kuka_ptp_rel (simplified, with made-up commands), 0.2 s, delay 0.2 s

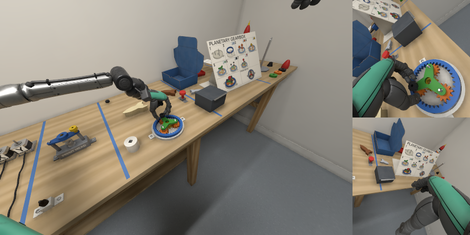R joints 137 41 -71 91 -90 101 -137, 520 -141 388, 0 1 -100, 99 16 0, 96, tips 15 -12 123, 21 106 124, 4 106 125, -13 107 122, -28 104 102. L joints 127 64 -114 109 90 -47 11, 569 206 57, 0 1 -100, -83 56 1, 31, tips 15 -24 124, 24 -70 125, 7 -70 125, -10 -40 64, -21 -39 59. Torso joints 141. Base. Camera 205 24 384, 72 23 -66, 25 -97 -7

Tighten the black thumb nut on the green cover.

L: PTP_REL {A1 -0.74, A2 -4.88, A3 0.95, A4 1.82, A5 -9.06, A6 -12.84, A7 27.31}
L: GRIP(31.9)
